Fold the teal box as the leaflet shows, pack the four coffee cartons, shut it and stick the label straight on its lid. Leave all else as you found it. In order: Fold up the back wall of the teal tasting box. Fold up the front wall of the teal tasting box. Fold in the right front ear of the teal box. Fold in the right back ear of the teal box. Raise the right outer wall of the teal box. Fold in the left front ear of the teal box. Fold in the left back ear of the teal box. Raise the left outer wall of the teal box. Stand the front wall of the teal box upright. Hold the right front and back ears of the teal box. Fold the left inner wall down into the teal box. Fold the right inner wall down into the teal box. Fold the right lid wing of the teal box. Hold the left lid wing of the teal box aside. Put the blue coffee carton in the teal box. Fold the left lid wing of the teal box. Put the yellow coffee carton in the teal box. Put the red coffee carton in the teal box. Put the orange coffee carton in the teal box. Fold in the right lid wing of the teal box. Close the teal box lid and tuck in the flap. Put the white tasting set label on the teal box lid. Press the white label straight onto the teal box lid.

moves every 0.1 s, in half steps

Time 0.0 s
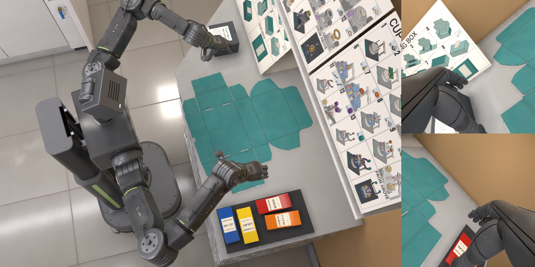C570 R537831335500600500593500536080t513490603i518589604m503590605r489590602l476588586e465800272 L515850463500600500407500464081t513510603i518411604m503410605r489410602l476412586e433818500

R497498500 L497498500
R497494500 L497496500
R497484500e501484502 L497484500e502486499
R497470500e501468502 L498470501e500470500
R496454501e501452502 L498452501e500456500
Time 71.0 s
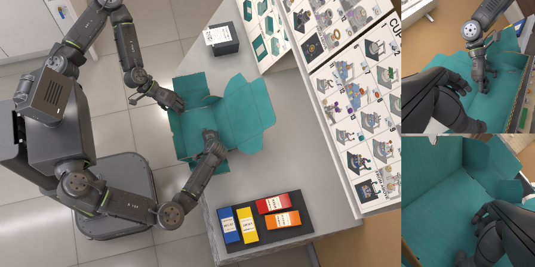C570 R503887382502600499481502598031t513509591i513570591m505537562r492533556l482533550e469832299 L469855403525596490410527535051t513493605i518431606m504430606r489430602l477429592e417794484

L498538471501460502500t500491500i500506499m500506499
L498544477501464502500t500498500i500502500m500501500e569534449
L499552486501470502500e560532450
L501558492501474502500t500500499m500499500e545540456
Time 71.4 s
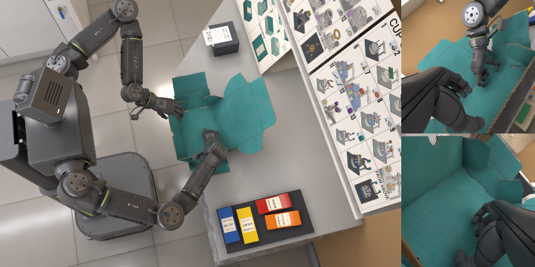C570 R503887382502600499481502598031t513509591i513570591m505537562r492533556l482533550e469832299 L468861400526597495405526516043t513489605i518433605m504433605r489431602l477430592e429800476

Rt499498499 L502562496500480497500e530550470
L502562499500486493500t500499500e519554476
L503558500500492487500e519538476
L504550495499498486500e508546484
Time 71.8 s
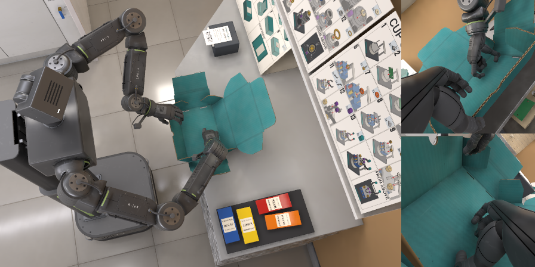C570 R503887381502600499480501598032t512509591i513570591m505537562r492533556l482533550e469832299 L468873399529596498405529504044t513489604i518433605m504433605r489432602l477430592e433809471

L505544494499500486500e458610517
L504532502500500490500e434620529
L504518512e442584526
hold
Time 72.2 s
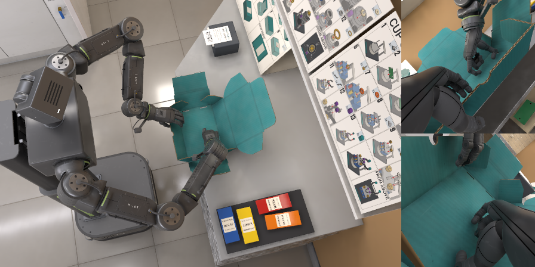C570 R503887381502600499480501598032t512509591i513570591m505537562r492533556l482533550e469832299 L469879399535594498407535504044t513489605i518433605m504433605r489432602l477430592e426824473

hold
hold
Lt500498500i500502500m500501500r500502500l500501500
Ri500504506 Lt500495500i500505500m500505500r500505500l500504500
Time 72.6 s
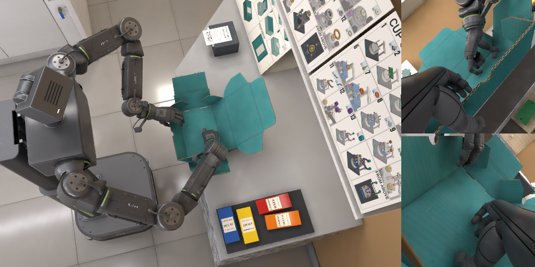C570 R503887381502600499481501598032t512509591i513570591m505537562r492533556l482533550e469832299 L469879399536593498407536504043t513488605i518433605m504433605r489432602l477430592e425825474

Rt500499500 Li500505500r500505500
Lt500496500i500505500m500505500r500505500l500504500
Lt500496500i500506500m500505500r500505500l500504500
Lt500496500i500505500m500505500r500505500l500504500
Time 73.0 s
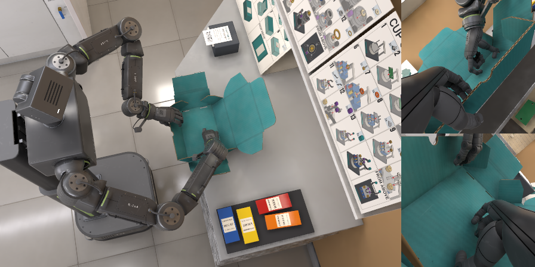C570 R503887382502600499480501598032t512509591i513570591m505537562r492533556l482533550e469832299 L469879399536593498407536504030t513482605i518441606m504440605r490439602l477436592e425825474

Lt500496500i500506500m500505500r500505500l500504500
Lt500496500i500506500m500505500r500505500l500504500
Lt499496500i500506500m500505500r500505500l500504500
Rt501500499 Lt499495500i500506500m500505500r500505500l500505500
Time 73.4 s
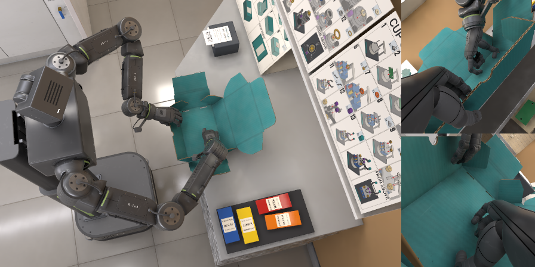C570 R503887382502600499480501598032t512509591i513570591m505537562r492533556l482533550e469832299 L469879399536593498407536504018t513478605i518448606m504446605r490445602l477441592e425825474

Lt500495500i500506500m500505500r500505500l500505500
Lt500495500i500506500m500505500r500505500l500505500
Lt500495500i500506500m500505500r500505500l500505500
Lt500495500i500506500m500505500r500505500l500505500
